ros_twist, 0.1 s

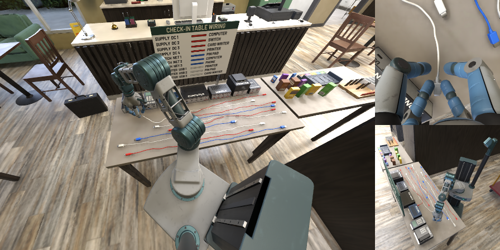R 576 -152 99, 2 0 -100, 50 87 1, 30, tips 0 -28 158, 29 0 158, 0 21 159, -21 0 159. Base. Head -54 54. Camera -17 104 721, 35 -48 -81, -81 -59 0

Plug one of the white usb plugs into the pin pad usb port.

twist: {linear: {x: -0.102, y: -0.111, z: -0.023}, angular: {x: -0.01, y: -0.07, z: -1.10}}
gripper: {position: 0.016}
thumb: {thumb_x: 0.000, thumb_y: 0.000, thumb_z: 0.000}
index: {index_x: 0.000, index_y: 0.000, index_z: 0.000}
middle: {middle_x: 0.000, middle_y: 0.000, middle_z: 0.000}
ring: {ring_x: 0.000, ring_y: 0.000, ring_z: 0.000}
cmd_vel: {linear: {x: 0.000, y: 0.000}, angular: {z: 0.00}}
head: {pan: 0.00, tilt: 0.00}
